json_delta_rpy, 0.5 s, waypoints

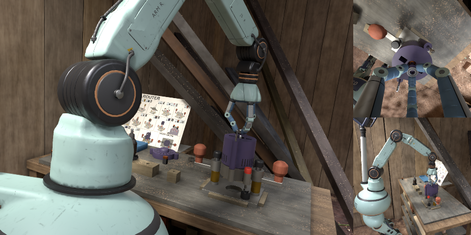R 388 -308 241, 0 0 -100, -20 -98 0, 20, tips 0 -17 146, 16 9 146, -16 9 145. Base. Camera -511 -214 422, 97 13 -18, 15 -98 9

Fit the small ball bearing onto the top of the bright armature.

{"arm": {"position": {"x": 0.5, "y": 1.2, "z": -11.2}, "rotation": {"roll": 0.3, "pitch": -0.4, "yaw": -0.5}, "grip": 0.04, "thumb": {"thumb_x": 0.0, "thumb_y": 7.4, "thumb_z": -3.4}, "index": {"index_x": -10.1, "index_y": -6.0, "index_z": -5.1}, "middle": {"middle_x": 8.7, "middle_y": -5.1, "middle_z": -4.5}}}
